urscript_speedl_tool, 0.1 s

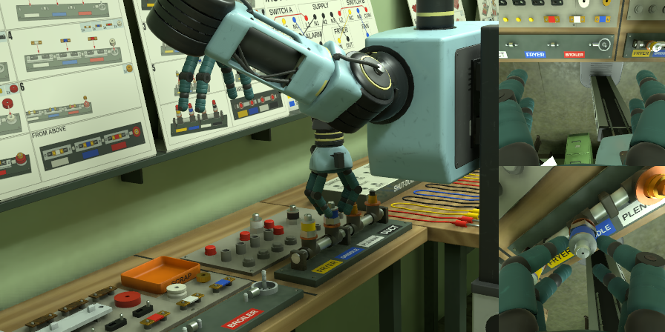R 150 492 1663, 3 100 -8, 95 0 32, 27, tips 18 -21 131, 19 22 131, -19 21 130, -19 -20 131. L -67 208 1404, 0 100 0, 60 0 80, 112, tips 19 66 131, 19 -66 131, -19 -66 131, -19 66 131. Base. Camera 597, -1 23 97, 100 5 0

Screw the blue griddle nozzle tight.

speedl(in_tool([-0.002, -0.001, 0.006, 0.00, -0.01, 0.09]), a=5) # right
rq_move(199) # right
set_thumb([0.000, 0.013, 0.003]) # right
set_index([0.000, 0.000, 0.000]) # right
set_middle([0.000, 0.000, 0.000]) # right
set_ring([0.000, 0.000, 0.000]) # right
speedl(in_tool([0.000, 0.000, 0.000, 0.00, 0.00, 0.00]), a=5) # left
rq_move(0) # left
set_thumb([0.000, 0.000, 0.000]) # left
set_index([0.000, 0.000, 0.000]) # left
set_middle([0.000, 0.000, 0.000]) # left
set_ring([0.000, 0.000, 0.000]) # left
set_base([0.000, 0.000, 0.00])
